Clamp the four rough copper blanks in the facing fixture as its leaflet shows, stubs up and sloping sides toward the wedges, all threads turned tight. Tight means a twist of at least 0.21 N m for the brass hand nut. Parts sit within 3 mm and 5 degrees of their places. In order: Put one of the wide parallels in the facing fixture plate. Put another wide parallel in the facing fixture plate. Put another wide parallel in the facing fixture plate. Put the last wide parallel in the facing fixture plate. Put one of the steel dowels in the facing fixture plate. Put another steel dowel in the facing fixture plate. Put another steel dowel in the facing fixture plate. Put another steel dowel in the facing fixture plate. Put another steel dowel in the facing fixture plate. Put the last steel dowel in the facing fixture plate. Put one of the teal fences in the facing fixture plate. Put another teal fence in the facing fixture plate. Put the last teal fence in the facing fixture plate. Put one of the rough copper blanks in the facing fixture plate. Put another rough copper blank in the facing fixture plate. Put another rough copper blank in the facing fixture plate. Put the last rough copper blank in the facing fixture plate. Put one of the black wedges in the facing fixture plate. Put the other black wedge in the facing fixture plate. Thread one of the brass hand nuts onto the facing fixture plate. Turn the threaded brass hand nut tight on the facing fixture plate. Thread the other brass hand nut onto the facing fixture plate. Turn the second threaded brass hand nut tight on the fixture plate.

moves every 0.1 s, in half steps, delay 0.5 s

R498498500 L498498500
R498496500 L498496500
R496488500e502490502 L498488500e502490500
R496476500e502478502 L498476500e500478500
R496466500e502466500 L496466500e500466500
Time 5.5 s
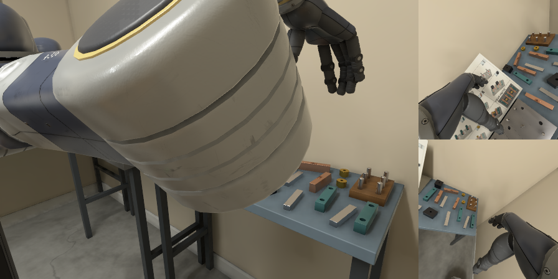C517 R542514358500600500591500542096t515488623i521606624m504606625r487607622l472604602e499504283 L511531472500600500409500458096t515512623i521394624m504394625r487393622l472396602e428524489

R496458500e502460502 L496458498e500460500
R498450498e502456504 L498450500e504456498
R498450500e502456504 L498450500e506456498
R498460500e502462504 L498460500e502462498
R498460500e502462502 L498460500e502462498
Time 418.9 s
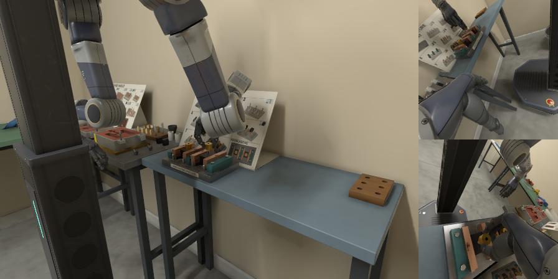C517 R497571467500600500400500497018t514530624i524564625m506562625r490543556l478542550e508532400 L380592474500600500400500499096t515512623i521394624m504394625r487393622l472396602e419535444

R500510498
R500508498
R500504498
R500502498
R500502498
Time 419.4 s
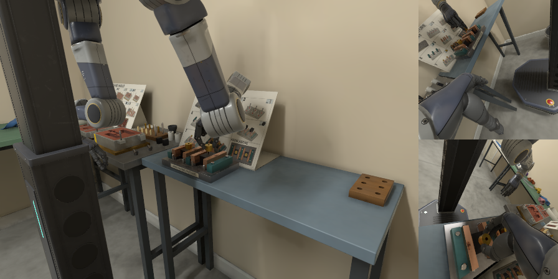C517 R497572468502600499400502497018t514530624i524564625m506562625r490543556l478542550e508532400 L380592474500600500400500499096t515512623i521394624m504394625r487393622l472396602e419535444

Ri499492498m500490496
R500500498
hold
hold
R500500496t501520493i498491497m499489495
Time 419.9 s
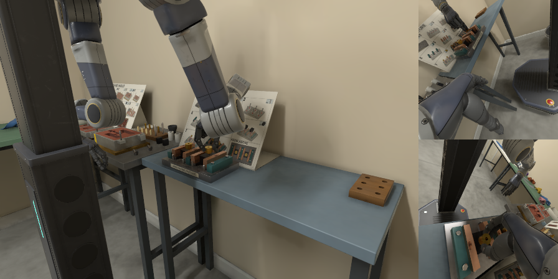C517 R497574468501600499400501497018t514530624i524564625m506562625r490543556l478542550e507532400 L380592474500600500400500499096t515512623i521394624m504394625r487393622l472396602e419535444

R500500496502508502500t501521493i498490497
R500500496502542502500t502521493m499488495
R500500494502578502500
R500498494500592500500
R498498494500594500500
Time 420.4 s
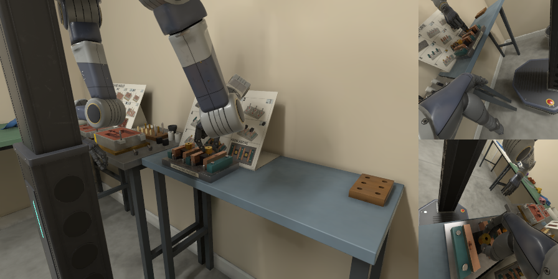C517 R497575468501600499400501497018t514530624i524564625m507562625r490543556l478542550e507532400 L380592474500600500400500499096t515512623i521394624m504394625r487393622l472396602e419535444

R498500494500596500500
R498500494500596500500
R496500494498594500500t505521493m499488494
R496500494498594498500e392480464
R494500494500596498500
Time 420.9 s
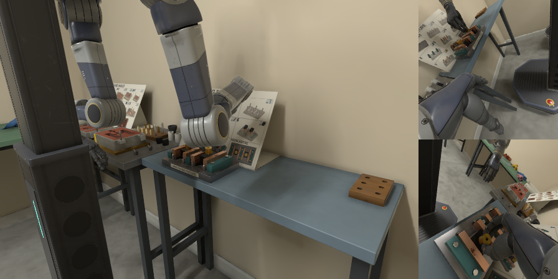C517 R497575467500600500410500544018t513530624i524564625m506563625r490543556l478542550e494537390 L380592474500600500400500499096t515512623i521394624m504394625r487393622l472396602e419535444

R494500496500594500500
R494500496500588500500e416466493
R492500496500582500500
R492500498498580500500e443474511
R492500500498578500500e486492507
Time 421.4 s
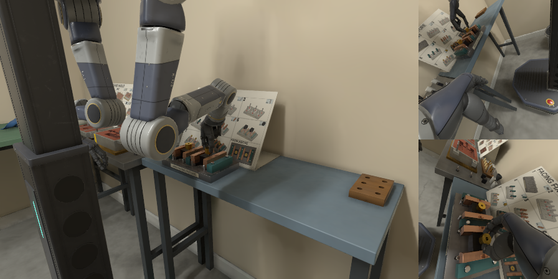C517 R497575467500600500480500598018t513531624i524565625m505563625r490543556l478542550e465536378 L380592474500600500400500499096t515512623i521394624m504394625r487393622l472396602e419535444

R492500500500580500500e507506512
R492500500500584500500e512512531
R492498500500580498500e510510545
R494498500500548498500e504504532
hold
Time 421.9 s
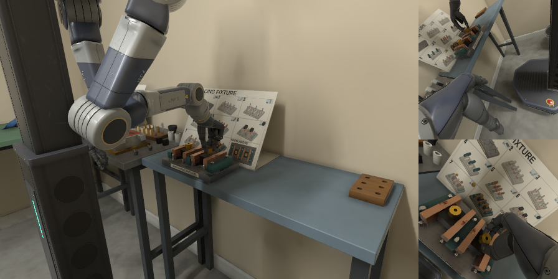C517 R497575466499600500560501580018t514531624i524565625m505563625r490543556l478542550e444527377 L380592474500600500400500499096t515512623i521394624m504394625r487393622l472396602e419535444

hold
R496498500t503518494m500488495
R498498504t501509498i499495499m500494498
R498500506498492500500t499500500i500501500m500501500
R496500504498456500500t500499500i500502500m500502500
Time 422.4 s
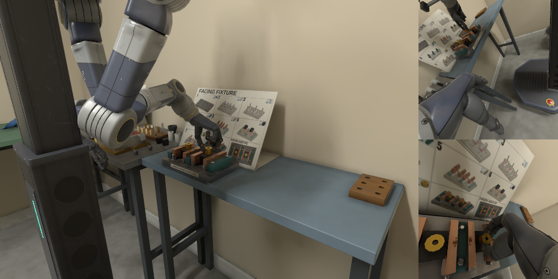C517 R496575467500600500597500525018t514531624i524565625m505563625r490543556l478542550e446529384 L381592474500600500400500499096t515512623i521394624m504394625r487393622l472396602e419535444

R496502502500418502500t501498500i500504500m500503500
R498500500500404502500t501497500i500503500m500503500e537508440
R498498498500406500500t500497500i500503500
R500498496500410500500i500501500m500501499
R500498498500410500500t500498500r500500501l500500501
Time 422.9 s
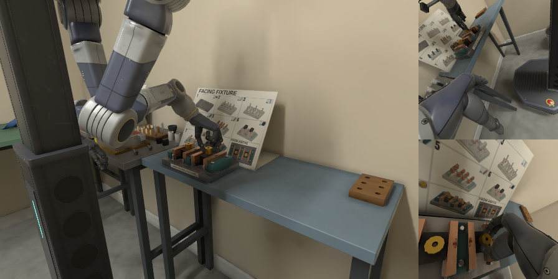C517 R496575467500600500597500526020t513530624i524565625m505563625r490543556l478542550e446529385 L380592474500600500400500499096t515512623i521394624m504394625r487393622l472396602e419535444

R500500498500408500500r500499502
R500500498502404502500m501501500r500498504l501498503
R500500498502400502500t501499500r500499504l500499503
R500498498500396502500t501499500l501498505
R498500496498394502500r500500502
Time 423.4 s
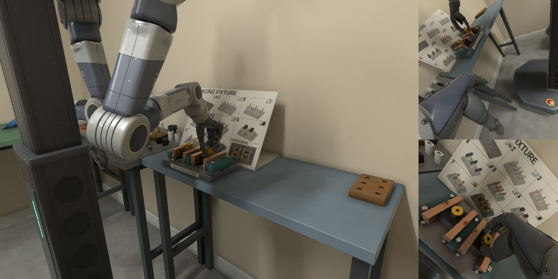C517 R496575467500600499546501589028t514526624i524570626m505568625r490543556l478542550e457532372 L380592474500600500400500499096t515512623i521394624m504394625r487393622l472396602e419535444

R500500496498396500500r500500502l500500503
R500502496498396500500r500500502l500500502
R500502494498394502500r500500502
R502500494498394502500r500500502l501500502
R502500496498396500500r500500502
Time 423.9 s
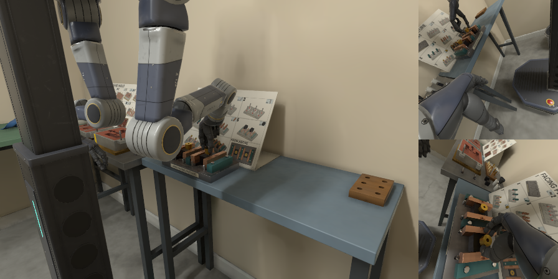C517 R496575467501600500456500590030t515525624i524570626m506569625r490541560l478540555e474537379 L380592474500600500400500499096t515512623i521394624m504394625r487393622l472396602e419535444

R502500496498396500500r500500502l501500501
R502500496498396500500
R500500498500398500500r500499501e553458563
R500498500500400500500r500499501e561448559
R502498498500410500500e553446553
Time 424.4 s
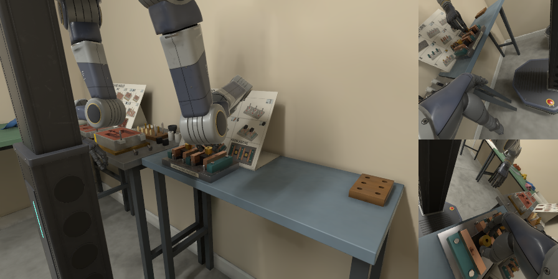C517 R496575467500600501401500511031t515524624i524570626m506569625r490541563l478539558e498535398 L381592474500600500400500499096t515512623i521394624m504394625r487393622l472396602e419535444

R502500496500448500500
hold
hold
R500500498500500500500
hold
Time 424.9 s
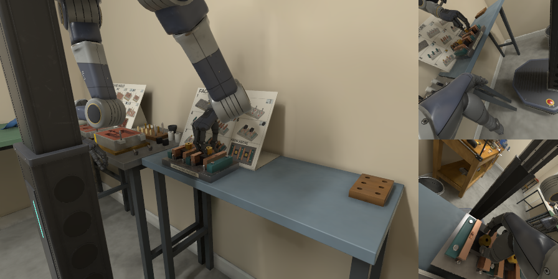C517 R496575467500600500437500423031t515524624i524570626m506569625r490540566l479539559e514524416 L380592474500600500400500499096t515512623i521394624m504394625r487393622l472396602e419535444

Re508494502
R498498500e520482505
Re532472510
Re535468512
Re533464512
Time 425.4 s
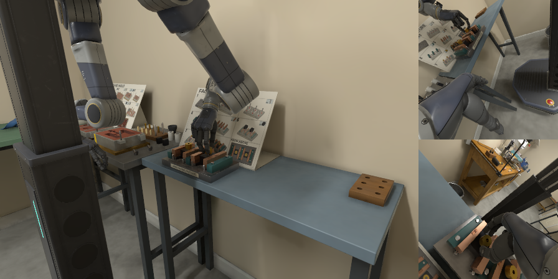C517 R497575467500600500456500410031t515524624i524570626m506569625r490540566l479539559e517520419 L380592474500600500400500499096t515512623i521394624m504394625r487393622l472396602e419535444

Re531460514
Re531458516
Re529456518
Re525454519
Re519452521
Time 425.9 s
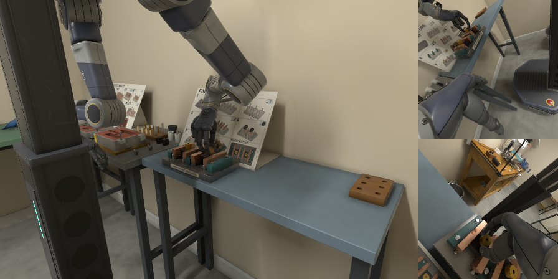C517 R497575467500600500456500410031t515524624i524570626m506569625r490540566l479539559e523515421 L380592474500600500400500499096t515512623i521394624m504394625r487393622l472396602e419535444

Rt500503501i500496500m500498501e515454523
Rt500504501i500494500m500496501
R500500498500502502500t500505500m500496500e504490504
R500500498500504502500t500503499i500499499m500499499
Rt501509498i499497499m500498499r500500499l500500499
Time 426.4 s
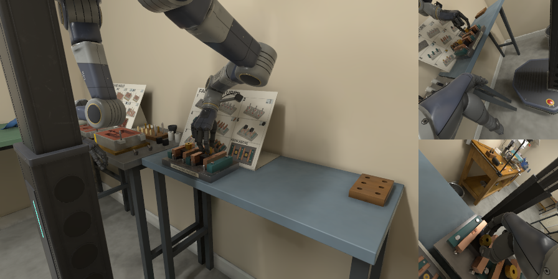C517 R497575467501600500456500410031t515524624i524570626m506569625r490540566l479539559e531503426 L380592474500600500400500499096t515512623i521394624m504394625r487393622l472396602e419535444

R498500496500502500500t501515496i499494498m500495498r500500497l500500497
R498498496500508500500t502520494i499491498m500492497
R498498496500542500500t502521493i499491497m500492497r500500497
R498498494500580500500t503522492r500500497l501501498e530522434
R498498494500600500500l501501498
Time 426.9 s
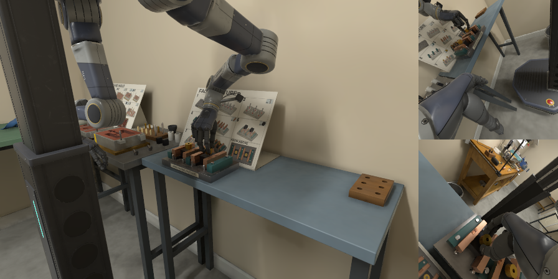C517 R497575467500600500455500411023t515527625i524565625m506566625r490540566l479539559e534496429 L380592474500600500400500499096t515512623i521394624m504394625r487393622l472396602e419535444

R496498494500604500500t504521493r500500497l501501498e530532399
R496498494500606500500l500500498
R494498494500606500500r500501497l500500498e508532386
R494498496500604500500
R494498496500604500500t505521493r500501498l500501498e488528391
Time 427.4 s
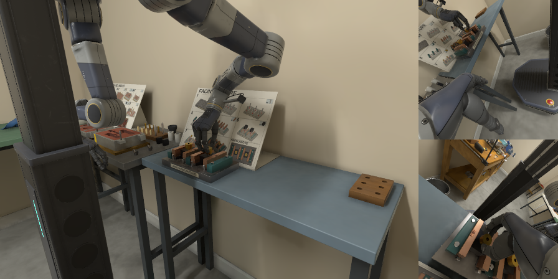C517 R497575467500600500429500430019t514529624i524564625m506564624r490540562l479540556e537499422 L380592474500600500400500499096t515512623i521394624m504394625r487393622l472396602e419535444

R494500496500604500500
R494500498502600500500
R494498498502596500500m500492497r500501499l500501499
R494500498500594500500
R494500500500590500500
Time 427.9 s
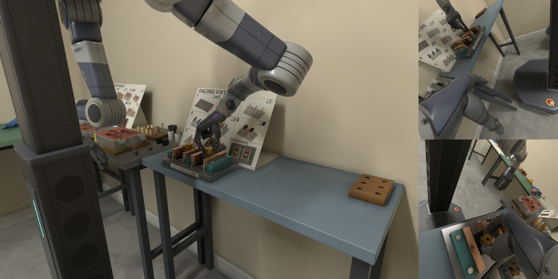C517 R497575467501600499402501521020t513530624i524564625m506564624r490541558l479540553e541508392 L381592474500600500400500499096t515512623i521394624m504394625r487393622l472396602e419535444

R494498500500588500500t506520493i498490497r499501499
R494500500500590500500
R496500502498596498500
R496498504498602498500e426536534
R498496504500604498500e455528558
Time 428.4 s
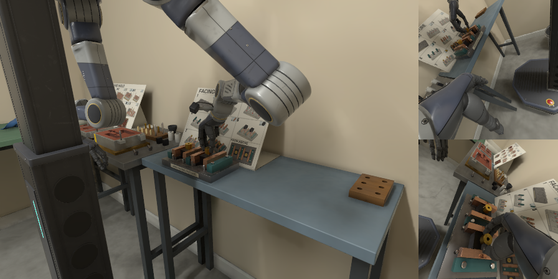C517 R496575467500600500459500591019t513530624i524564625m506565624r490542556l478542551e529518369 L381592474500600500400500499096t515512623i521394624m504394625r487393622l472396602e419535444

R500496504502606498500e446528571
R500496504502606498500
R500496502500596500500
R498496500498556500500
R498496500498518498500
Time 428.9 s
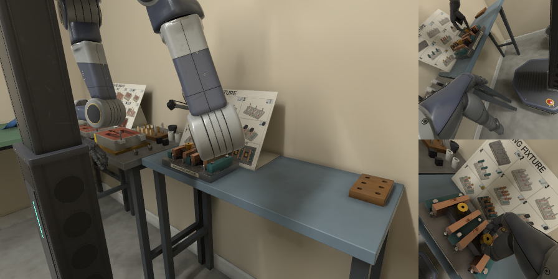C517 R496575467500600499546501589020t515530624i523564625m506565624r490543556l478542551e501532367 L380592474500600500400500499096t515512623i521394624m504394625r487393622l472396602e419535444

hold
hold
hold
hold
hold
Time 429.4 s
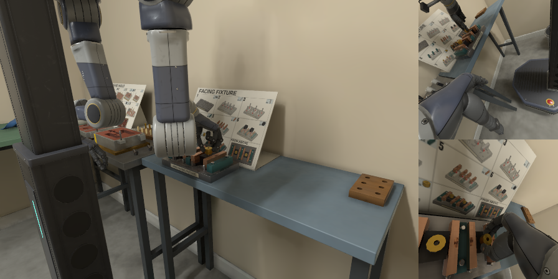C517 R496575467499600500597501526020t515530624i523564625m506565624r490543556l478542551e480538383 L380592474500600500400500499096t515512623i521394624m504394625r487393622l472396602e419535444

hold
hold
Rt503516496i499493498m499494498
R500498500502492500500t501505499i500498499m500498499
R500498500502454500500t500499500i500501500m500501500e562496465
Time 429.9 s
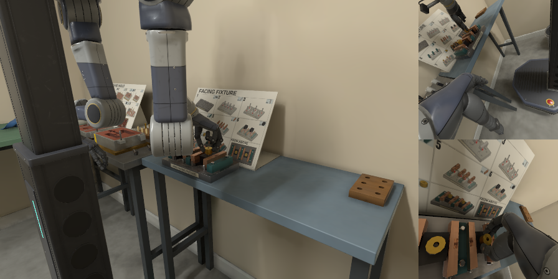C517 R496575467500600499597500525020t515530624i523564625m506564624r490543556l478542551e479538384 L380592474500600500400500499096t515512623i521394624m504394625r487393622l472396602e419535444

R498498500500416500500t500498500i500502500m501502500
R498500496498398502500t500498500i500504501m500503500
R498500496500394502500t500498500i500503500
R498500496500394502500
R498500496500396500500t500498500i500501500m500501500r500500503l500498503
R498498496502400500500t500498500r500499503l500499503
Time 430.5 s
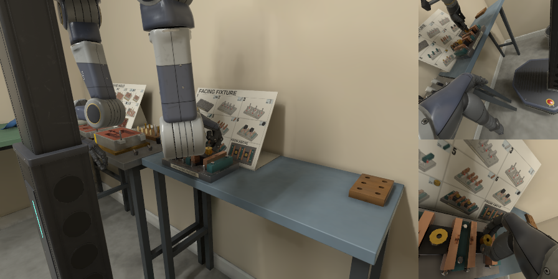C517 R496575468500600500588500547023t515528624i523565625m506566625r490543556l478542551e485538380 L380592474500600500400500499096t515512623i521394624m504394625r487393622l472396602e419535444

R500498496502406502500
R502498498502418502500r500500502l500500503
R502498500500430502500r500500502l500500502
R502498500500438502500e574400576
R504498502502440500500r500500502l501500501e541432562
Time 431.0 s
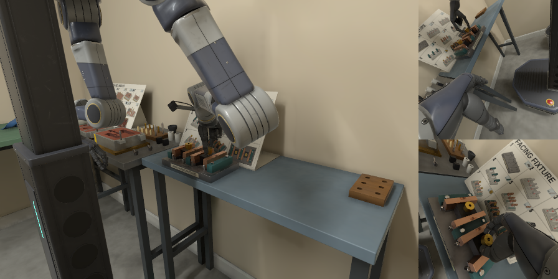C517 R495575467501600499509501600028t515525624i523568625m506569625r490542557l478541552e517526367 L380592474500600500400500499096t515512623i521394624m504394625r487393622l472396602e419535444

R502498500502440500500i500501500r500500502l501500501e518466545
R500496500500440500500m500501500l501500502
R500498500500440500500r500500502
R500498500500426502500r500500502
R498498498500406502500r500500502l500499501e486508573
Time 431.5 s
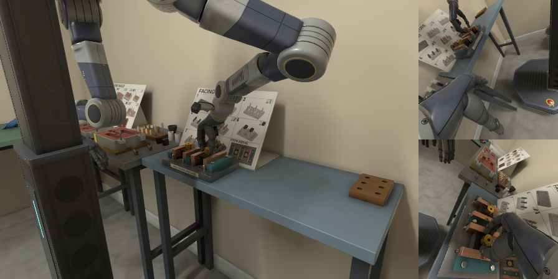C517 R496575466500600499441501581030t515524624i523569625m506569625r490542561l478541555e547498382 L381592474500600500400500499096t515512623i521394624m504394625r487393622l472396602e419535444

R498500498500396500500
R500500500500396500500r500499501e476488605
R500500500500396500500r500499501l501499501
R500498500500396500500e460480604
R500498500500396498500r500499501
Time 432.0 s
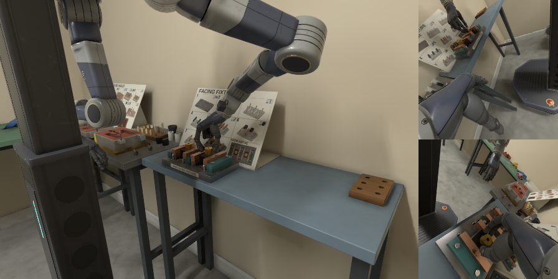C517 R496575466500600500404500529031t515524624i523570625m506570625r490542564l478541558e549495394 L381592474500600500400500499096t515512623i521394624m504394625r487393622l472396602e419535444

R500500500500398498500e451480585
R500500500500432500500
R500498500500474500500
hold
R502500496
